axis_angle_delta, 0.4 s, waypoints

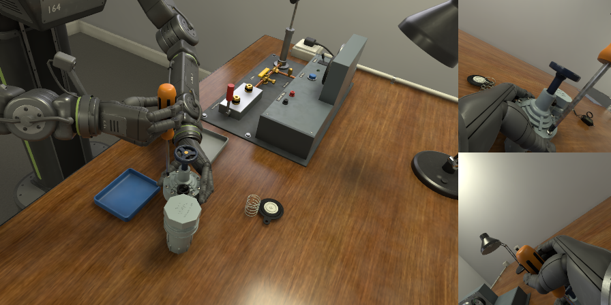R 568 -205 244, 26 96 -11, 97 -25 5, 10, tips 14 28 103, 20 51 104, 5 50 103, -8 37 47, -18 33 44. L 601 -223 70, 8 -95 -31, -100 -8 0, 73, tips 13 3 105, 18 -88 105, 3 -78 106, -10 -77 103, -23 -77 90. Camera 840 -581 566, -29 69 -67, 87 49 12

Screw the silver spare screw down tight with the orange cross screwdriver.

right position: 0.0 -0.2 -0.2; rotation: 0.04 0.04 -1.00 9.8; gripper: 0.0; thumb: 0.1 2.0 -0.8; index: -0.2 -1.0 -0.3; middle: 0.0 -0.5 -0.2; ring: 0.0 -0.1 0.1; little: 0.0 0.0 0.1
left position: 0.0 0.0 -0.1; rotation: 0.17 0.91 0.37 0.3; gripper: 5.8; thumb: 0.0 -2.2 0.2; index: -0.2 1.0 0.2; middle: 0.0 1.3 -0.2; ring: 0.1 0.2 0.0
